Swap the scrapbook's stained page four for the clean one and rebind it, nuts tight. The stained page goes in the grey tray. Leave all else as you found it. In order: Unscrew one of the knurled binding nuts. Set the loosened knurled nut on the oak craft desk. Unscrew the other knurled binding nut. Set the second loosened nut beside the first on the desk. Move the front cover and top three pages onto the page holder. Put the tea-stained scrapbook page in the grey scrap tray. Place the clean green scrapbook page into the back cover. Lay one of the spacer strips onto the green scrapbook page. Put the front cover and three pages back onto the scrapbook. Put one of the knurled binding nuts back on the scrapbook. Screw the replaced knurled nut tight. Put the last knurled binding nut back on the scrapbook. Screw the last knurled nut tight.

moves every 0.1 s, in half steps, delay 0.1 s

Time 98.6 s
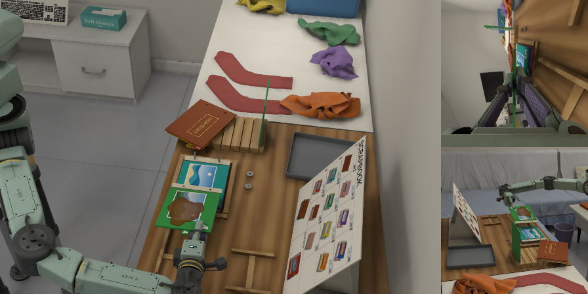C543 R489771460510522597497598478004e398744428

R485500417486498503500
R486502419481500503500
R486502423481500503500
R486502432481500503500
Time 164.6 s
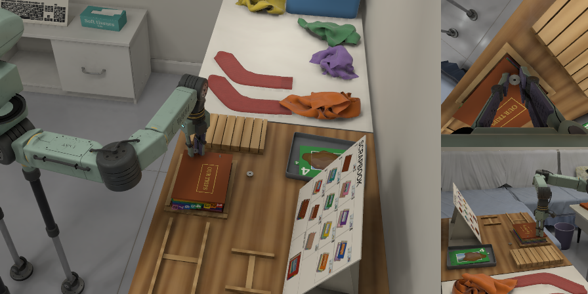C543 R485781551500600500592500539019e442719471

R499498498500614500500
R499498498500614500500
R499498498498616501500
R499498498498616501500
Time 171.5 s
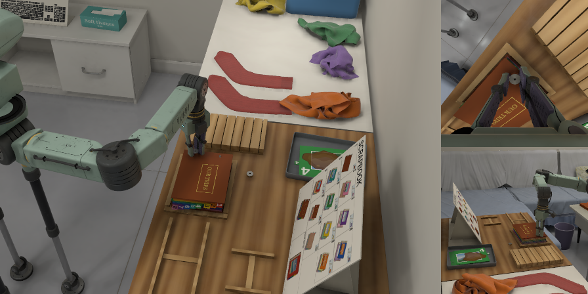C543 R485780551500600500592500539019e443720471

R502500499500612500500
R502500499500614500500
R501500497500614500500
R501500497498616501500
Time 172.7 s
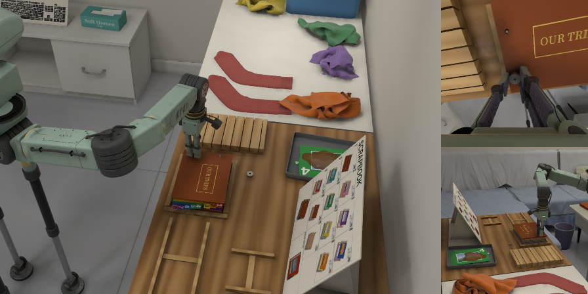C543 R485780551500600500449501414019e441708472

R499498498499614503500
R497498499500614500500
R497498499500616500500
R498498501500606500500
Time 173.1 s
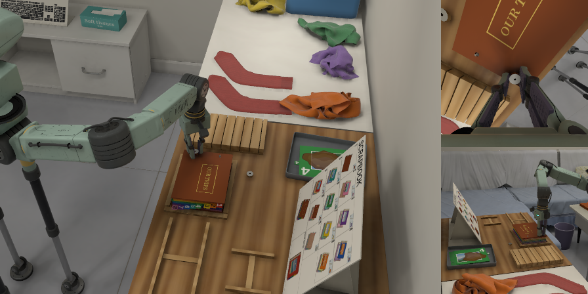C543 R485780551500600500402500479019e439702474

R500498500500568500500
hold
R500498500501504502500
hold
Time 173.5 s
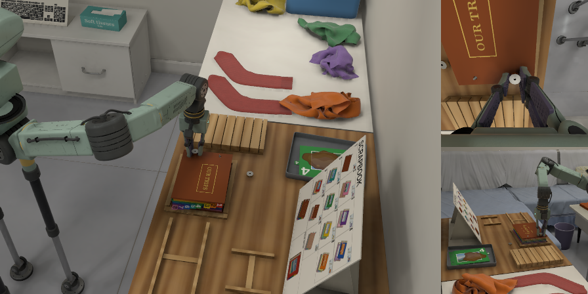C543 R485780551500600500402500520019e439700475

R500498500500500500500
R500498500500500500510
R500498500500498500500
R500498500500490500500
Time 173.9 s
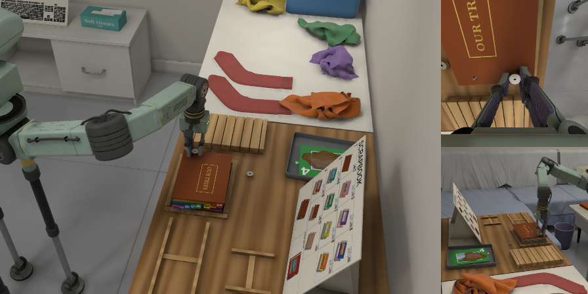C543 R485780551500600500402500520021e439700475

R500502500500452500500
R500502500500410500500
R500500500500390500500e506532490
R500500500500386500500
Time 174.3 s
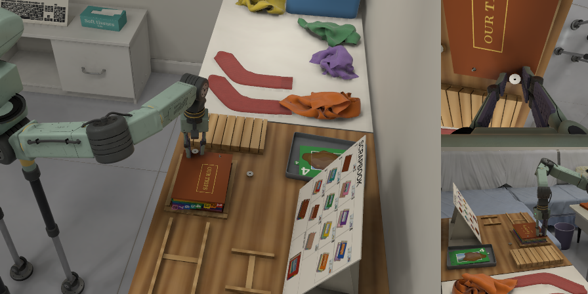C543 R485780551500600500403500477029e440704474

R500502500500384500500
R500500500500386500500
R500500500499386498500
R500500500500384500500
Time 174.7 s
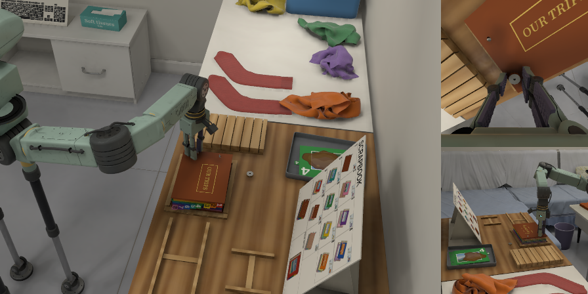C543 R485780551500600500452500412029e441710472

R500500500500386500500
R500500500502388499500
R500500500500386500500
R500500500500386500500
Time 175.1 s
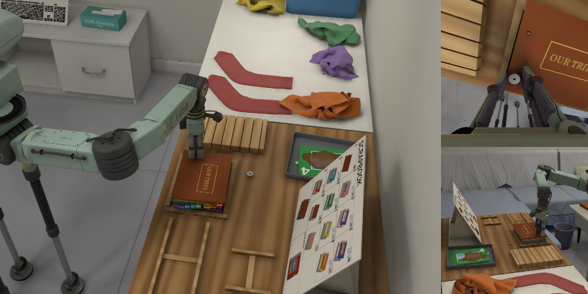C543 R485780550500600500532500405029e442714471

R498500501500384500500
R499502498500386500500
R500500500500388500500
R501500502500384500500
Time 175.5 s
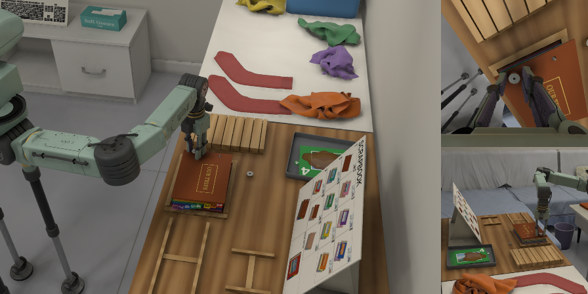C543 R485780551500600500592500460029e442717471

R500500500500384500500
R500500500502386499500
R500500500502384499500
R500500500500384500500
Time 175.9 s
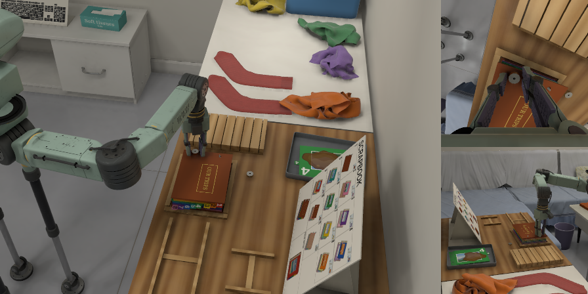C543 R485780551500600501591500541029e442720470

R500500500499384498500
R500500500499386498500
R500500500500386500500
R500500500500386500500
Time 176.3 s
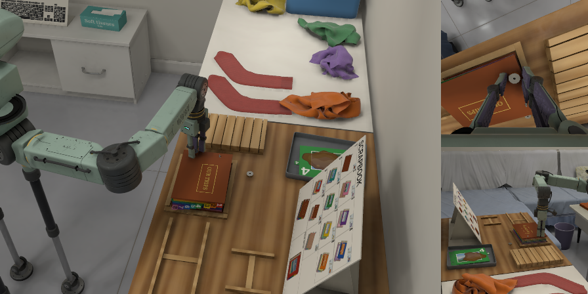C543 R485780551500600500531500595029e443723471

R500500500500384500500
R500500500500388500500
R500500500500386500500
R500502500499394498485
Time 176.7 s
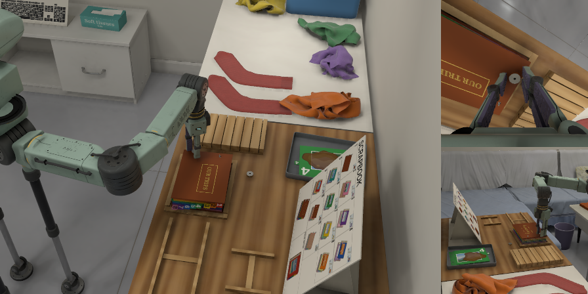C543 R485780551500600500451499587029e443725471

R500500500499432498500
R500500500500484500500
R500500500500544500500e502502504
R500500500500588500500
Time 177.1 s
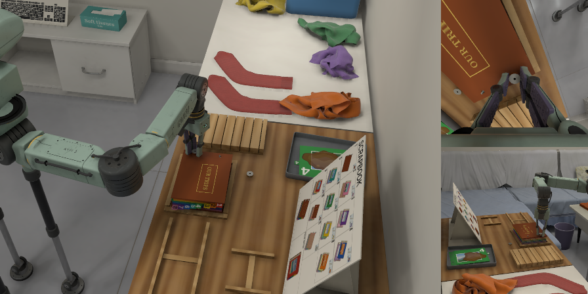C543 R485780551500600500424500565020e443725471

R500500500500610500500
R500500500501614502500
R500500500501614502500
R500500500500614500500
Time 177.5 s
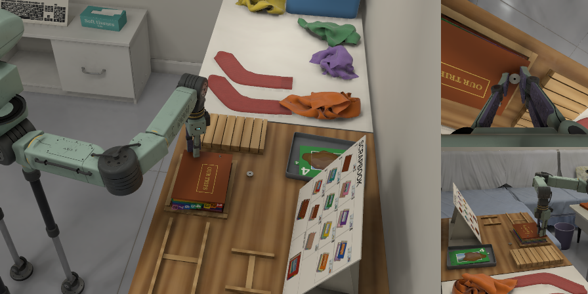C543 R485780551500600500493500600019e443723471

R500500500500612500500
R500500500500614500500
R500500500500614500500e500496500
R500500500500614500500
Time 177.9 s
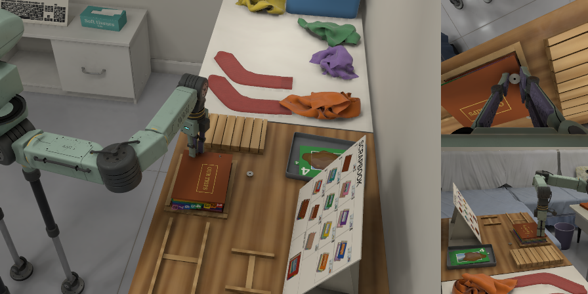C543 R485780551500600500568500573019e443721471

R502500499500616500500
R502500499500614500500
R502500499500614500500
R502500499500614500500
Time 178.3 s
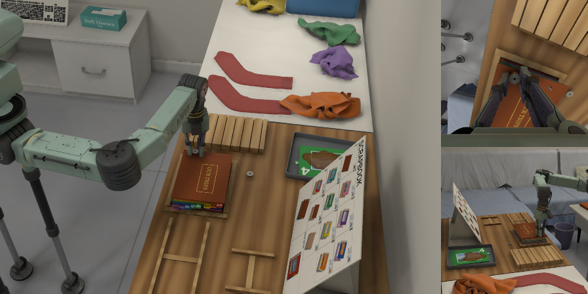C543 R485780551500600500600500499019e442719471

R502500499500614500500
R502500499500616500500
R502500499498614501500
R502500499500612500500
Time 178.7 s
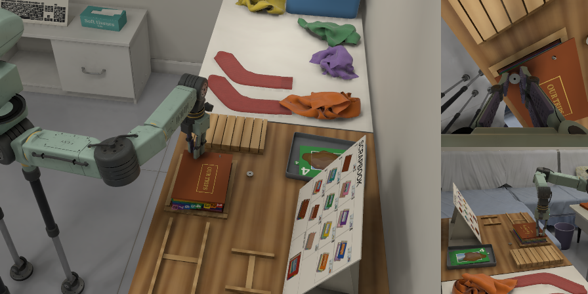C543 R485780551500600500566500424019e442715471

R502500499500614500500
R502500499500616500500
R502500499500614500500
R500500500500614500500
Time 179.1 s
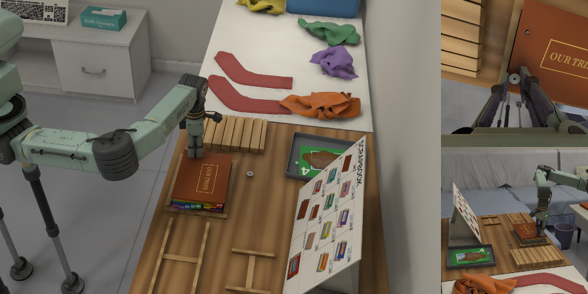C543 R485780551500600500489500401019e441711472

R500500500500616500500
R500500500500614500500
R499500498500614500500
R500500500501614502500
